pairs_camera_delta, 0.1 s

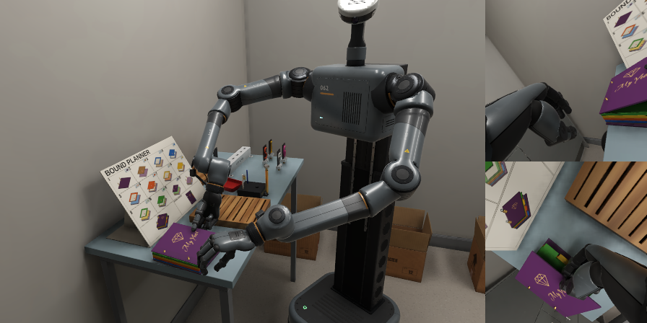R -158 223 1054, -40 63 -67, 13 76 64, 0, tips 17 41 123, 24 54 124, 6 54 124, -14 43 57. L -85 279 864, -46 85 27, 85 33 41, 26, tips 17 -26 124, 25 -68 125, 6 -68 125, -14 -68 121. Base. Camera 639, -5 -93 -35

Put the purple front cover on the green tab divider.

R: position x=-1 y=-2 z=-1 rotation rx=+1.7 ry=+0.3 rz=-1.0 thumb thumb_x=+7 thumb_y=+37 thumb_z=-22 index index_x=-2 index_y=-22 index_z=-12 middle middle_x=+0 middle_y=-20 middle_z=-13 ring ring_x=+0 ring_y=+0 ring_z=+0 | L: position x=+0 y=+0 z=+0 grip=-1 thumb thumb_x=+0 thumb_y=+0 thumb_z=+0 index index_x=+0 index_y=+0 index_z=+0 middle middle_x=+0 middle_y=+0 middle_z=+0 ring ring_x=+0 ring_y=+0 ring_z=+0
